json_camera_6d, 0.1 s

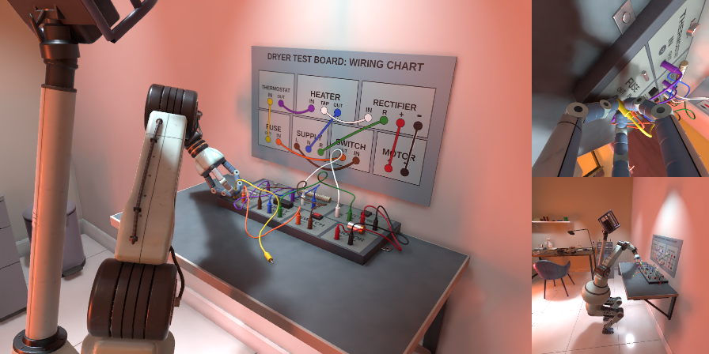R -97 44 1139, 63 78 0, 68 -55 -49, 9, tips 0 -11 144, 11 8 146, -10 7 146. Base. Camera 505, 1 -93 -36
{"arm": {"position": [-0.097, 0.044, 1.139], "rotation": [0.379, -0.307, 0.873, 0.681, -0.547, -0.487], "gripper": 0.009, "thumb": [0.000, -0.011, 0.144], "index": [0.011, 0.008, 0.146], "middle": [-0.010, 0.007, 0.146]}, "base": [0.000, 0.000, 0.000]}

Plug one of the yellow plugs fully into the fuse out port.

{"arm": {"position": [-0.097, 0.048, 1.140], "rotation": [0.377, -0.306, 0.874, 0.682, -0.547, -0.486], "gripper": 0.000, "thumb": [0.000, -0.010, 0.144], "index": [0.002, 0.004, 0.141], "middle": [-0.002, 0.005, 0.142]}, "base": [0.000, 0.000, 0.000]}
